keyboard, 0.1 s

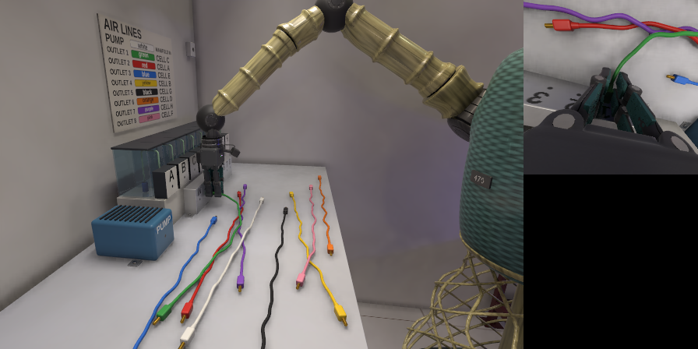R -152 328 903, 1 100 0, -15 0 -99, 13. Base. Camera 379, 0 29 96, 100 -1 0

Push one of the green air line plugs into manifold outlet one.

> d1 x6
